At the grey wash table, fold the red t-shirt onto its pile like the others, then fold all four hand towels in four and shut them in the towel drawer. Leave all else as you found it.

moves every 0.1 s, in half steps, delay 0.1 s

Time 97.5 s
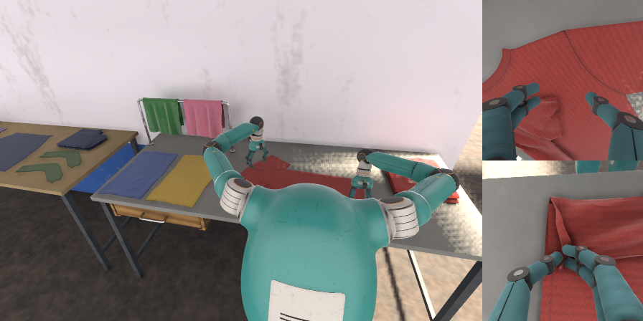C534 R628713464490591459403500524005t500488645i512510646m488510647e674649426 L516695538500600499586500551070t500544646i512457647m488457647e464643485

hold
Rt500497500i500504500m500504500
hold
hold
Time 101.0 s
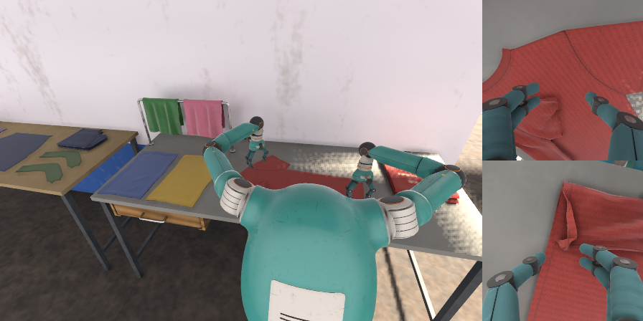C534 R630706471496598478400495497052t500465646i512534647m488534647e676644424 L516695538500600499586500551070t500544646i512457647m488457647e463643485

R502482514512470500500t500497500i500503500m500503500
R502480512513470502500
R502478512513472502500t500497500i500503500m500503500
R500480512512474500500
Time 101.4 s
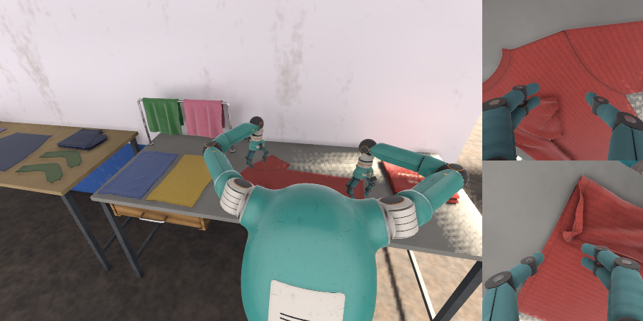C534 R630701475499599489404496471059t500461646i512537646m488537647e677642423 L516695538500600499586500551070t500544646i512457647m488457647e463643485

R500482512510476500500t500498500i500502500m500502500
R502482512508478501500
R502484510508480501500t500498500i500502500m500502500
R501486508508484501500
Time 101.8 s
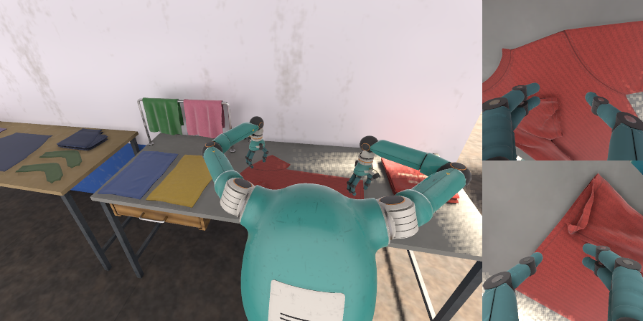C534 R630698477500600495410498457062t500460646i512539646m488539646e677640422 L516695538500600499586500551070t500544646i512457647m488457647e463643485

R501488506506488501500
R499490506504490501500m500501500
R499494504504490499500
R501496504
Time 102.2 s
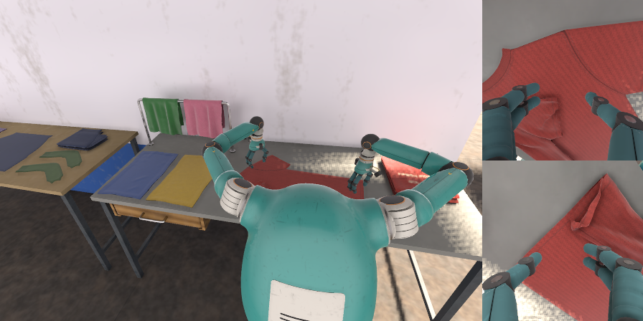C534 R630695478500600499414500449064t500459646i512540646m488540646e678639422 L516695538500600499586500551070t500544646i512457647m488457647e463643485

R500496502502498500500
R500498500
hold
hold
B503498499
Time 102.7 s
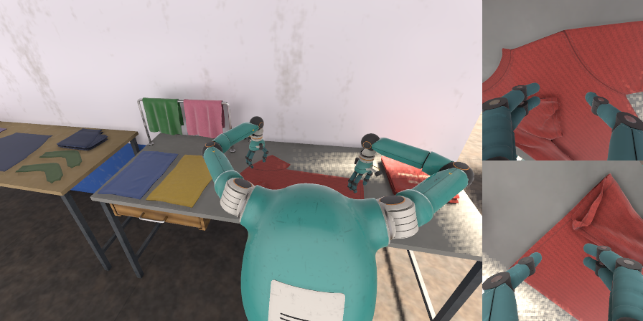C534 R630695479500600500414500449064t500459646i512540646m488540646e678639422 L516695538500600499586500551070t500544646i512457647m488457647e463643485

B513492496
B526484493
B537477490
B544472487
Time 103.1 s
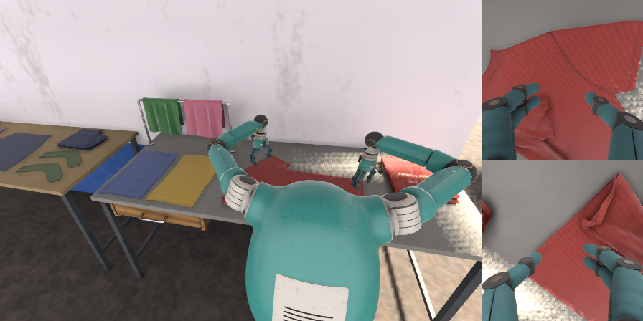C534 R641695485501600500413501450064t500459646i512540646m488540646e687639427 L527695546500600500587500550070t500544646i512457647m488457647e474643494

B546471487
B544473488
B536478490
B525485492
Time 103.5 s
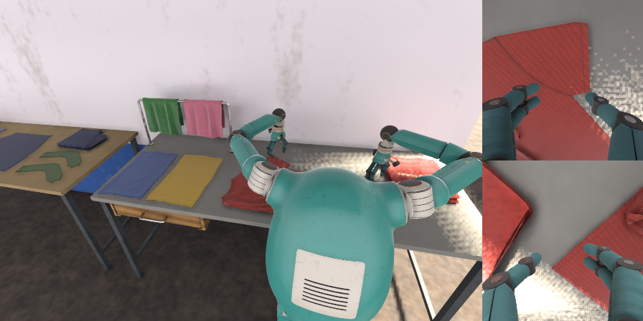C534 R663695498500600499411500454064t500459646i512540646m488540646e705639437 L553696564500600499589501546070t500544646i512457647m488457647e495643513

R495496497500498500500 B512493496
R495496495
hold
hold
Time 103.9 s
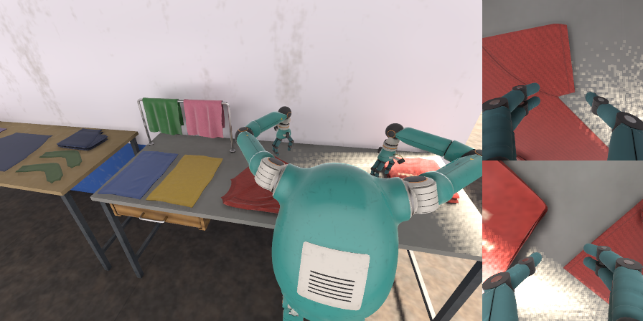C534 R664695498500600499412500453064t500459646i512540646m488540646e708639439 L554695565500600499589500546070t500544646i512457647m488457647e498643516

hold
hold
hold
hold
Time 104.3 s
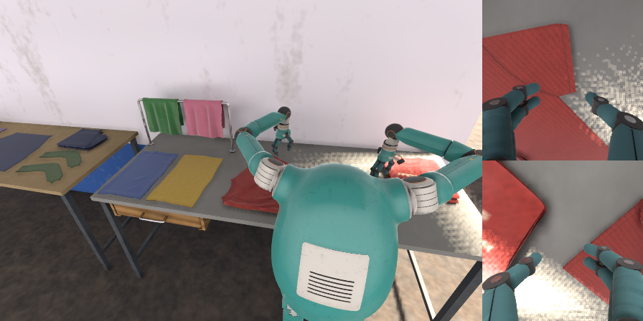C534 R664695499500600499411500453064t500459646i512540646m488540646e708639439 L554695565500600499589500546070t500544646i512457647m488457647e498643515

R496502503500496500500 L498502500
R493504505500492500500 L494504503500498500500
R487508508500484500500 L489508508500494500500
R480510512500478500500 L483510509500492500500
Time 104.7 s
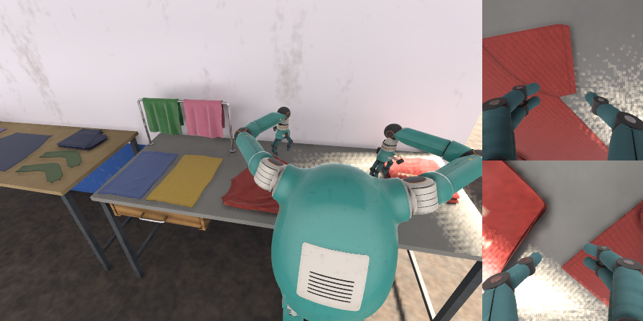C534 R663696500500600499415500448064t500459646i512540646m488540646e707640440 L553696566500600499588500548070t500544646i512457647m488457647e498643515

R474514515500472500500 L480514512500490500500
R473514519500468500500t500501500m500499500 L478516514500488500500
R473516519500466500500 L478516514500488500500
R471516517502466500500 L478514512502490500500
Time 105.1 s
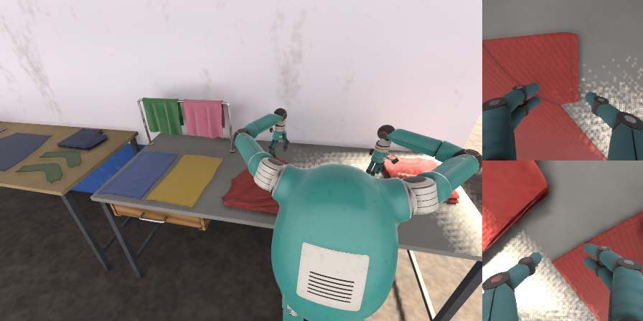C534 R656700504500600499432499427063t500459646i512540646m488539646e704643446 L548700569500600499583500556070t500544646i512457647m488457647e496645515

R471514517502468500500 L478514512502490500500
R473514519500468500500i500499500 L480514514500488500500
R473516519500466500500 L480516514500488500500
R471516519500466500500 L480516514500490500500
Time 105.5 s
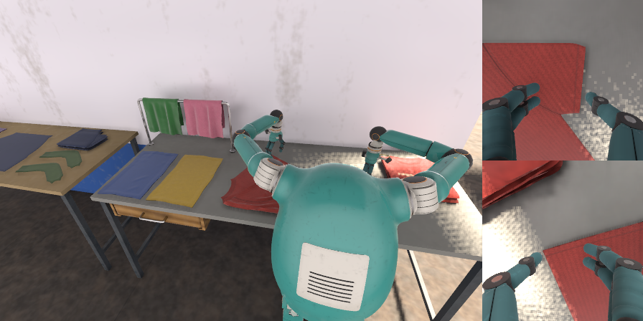C534 R651703507500600499450500414063t500460646i512539646m488539646e700646452 L544703572500600500579500562070t500544646i512457647m488457647e495646514

R474514517500470500500 L480514512500490500500
R478512512502476500500 L483512509500492500500
R485508509502484500500 L487508506502494502500
R491504506500490500500 L493504505
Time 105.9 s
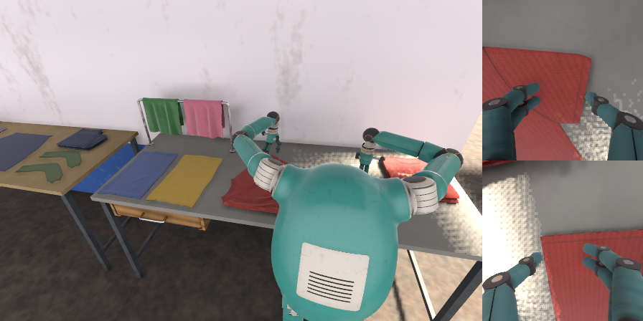C534 R646705510500600500467500406063t500460646i512539646m488539646e696648456 L540705574500600500575500567070t500544646i512457647m488457647e494647514

R496502503500494500500 L496502503500498500500
hold
hold
R500504500 L502504500
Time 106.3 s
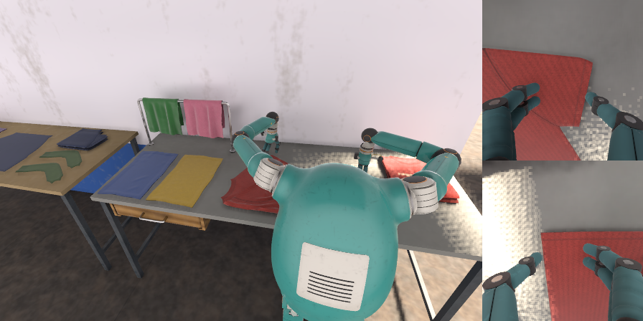C534 R645705511500600500470500405063t500460646i512539646m488539646e696648456 L539705574500600500574500567070t500544646i512457647m488457647e494647514

R500510500 L502508498
R500516500 L504516497500502500500
R498518498 L504520497
R498520498 L504520497
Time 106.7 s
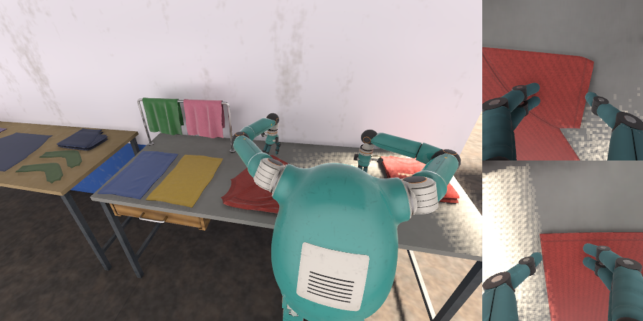C534 R645709511500600500469500405062t500460646i512539646m488539646e696649456 L540709574500600500575500566070t500544646i512457647m488457647e494648514

R498522500 L504520497
R500522500 L506522497500502500500
R500520500e500504500 L504522497
R498516500 L502516498
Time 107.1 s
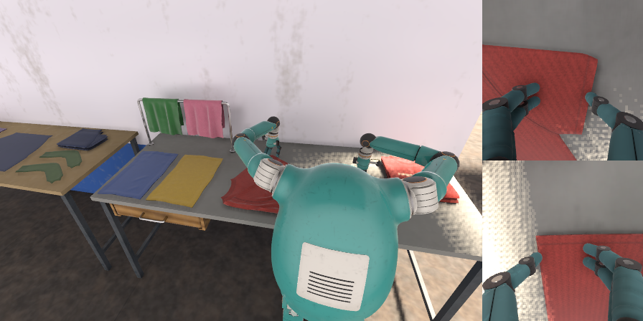C534 R645713511500600500470500405062t500460646i512539646m488539646e696651456 L541713573500600500575500566070t500544646i512457647m488457647e495651514

R498510500 L502510500
hold
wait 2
R500502500 L500502500
R502504500 L500504500
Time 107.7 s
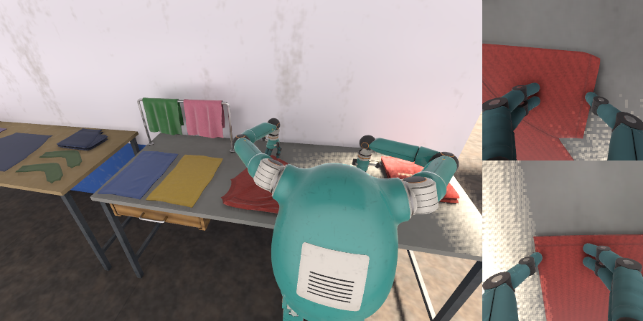C534 R645715511500600500469500405062t500460646i512539646m488539646e695652456 L541715573500600500575500566070t500544646i512457647m488457647e495651514

R500506500 L500506500
R500506500 L500508500
R500508500 L500508500
R500508502 L500508498
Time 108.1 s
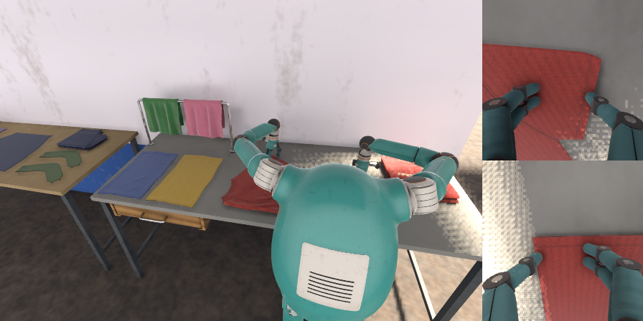C534 R645716511500600500469500405062t500460646i512539646m488539646e695652456 L541715573500600500575500566070t500544646i512457647m488457646e495652514

L500510500
hold
hold
Ri500500501m500500501
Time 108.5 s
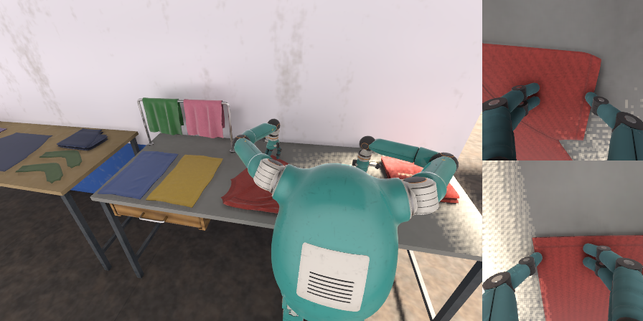C534 R645716511500600499470499405063t500460646i512539647m488539647e695652457 L541715573500600500575500566070t500544646i512457646m488457646e495652514

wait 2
Rt500505500i500495500m500495500 L500508498t500495500i500505500m500505500
R500506500
Rt500505500 L500508500i500505500m500505500
Rt500505500i500495500m500495500 Lt500495500i500505500m500505500
Rt500505500i500495500m500495500 Lt500495500i500505500m500505500
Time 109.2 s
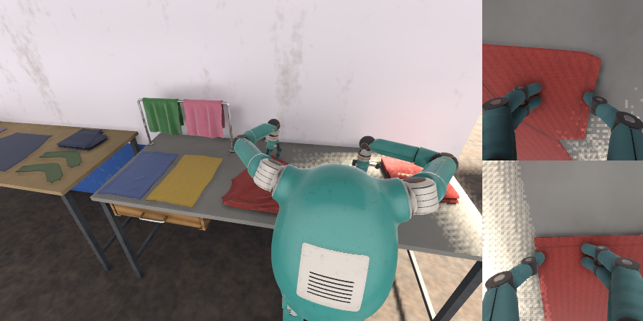C534 R645716510500600499470499405054t500465646i512536646m488536646e695652457 L541715573500600500575500566062t500540645i512461646m488461646e495652514

Rt500505499 Lt500495500i500505500m500505500
Rt500506499i500495500m500495500 Lt500495500i500505500m500505500
Rt500505500 Lt500495500i500505500m500505500
Rt500504500i500496500m500496500 Lt500495500i500505500m500505500
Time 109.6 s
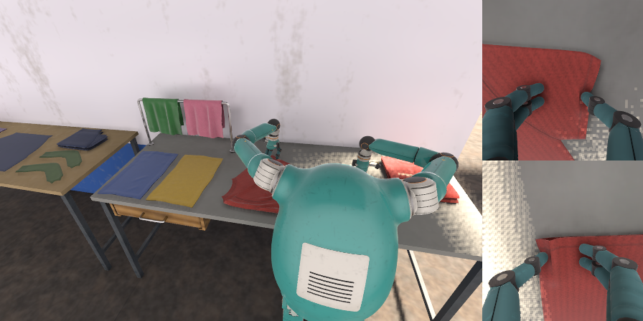C534 R645716510500600500470500405044t500471645i512532646m488532646e695652457 L542715573500600501575499566054t500536645i512465646m488465646e495652514

Rt500504500i500496500m500496500 Lt500495500i500505500
Rt500505500i500496500m500496500 Lt500495500m500504500
Ri500496500m500496500 Lt500495500i500504500m500504500
Rt500504500i500496500m500496500 Lt500495500i500504500m500504500
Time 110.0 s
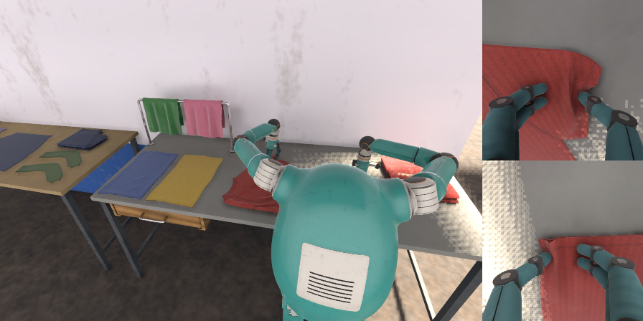C534 R645716510500600500470500405035t500476645i512528646m488529646e695652456 L542715573500600501575499566045t500531645i512469646m488469646e495652514

R502506502t500504500m500496500 Lt500495500i500504500m500504500
Rt500504500i500496500m500496500 Lt500495500i500504500m500504500
Rt500504501i500496501m500496501 Lt500495500i500504500m500504500
Rt500504501m500496501 Lt500495500i500504500m500504500
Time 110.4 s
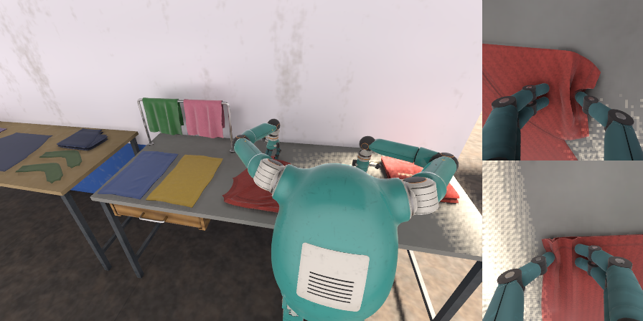C534 R645716511500600500470500405027t500481645i512525646m488525646e695652456 L542715573501600501575499566036t500526645i512473646m488473646e495652514

R500508502t500505500i500496500m500496500 Lt500495500i500504500m500504500
R500508502t500506500i500495500m500495500 Lt500495500i500504500m500504500
Rt500506499i500495500m500495500 Lt500496500i500504500m500504500
R502506500t500506499 Lt500496500i500504500m500504500
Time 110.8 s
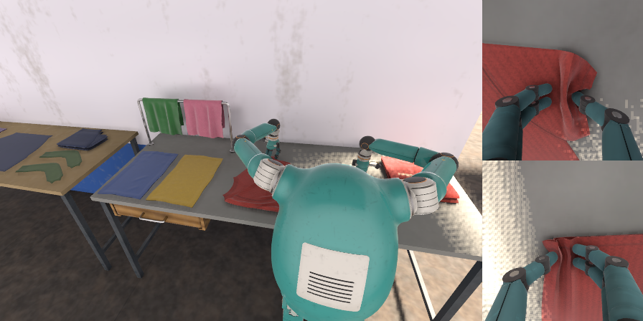C534 R645716511500600500469500405019t500486646i512521646m488522646e695652457 L542715573501600501575499566027t500521645i512477646m488477646e495652514

Rt500505500i500496500m500495500 Lt500496500i500504500m500504500
Rt500505500i500496500 Lt500496501i500504501m500504501
Rt500504500i500496500m500496500 Lt500496501i500504501m500504501
Rt500505500i500496500m500496500 Lt500496500i500504500m500504500
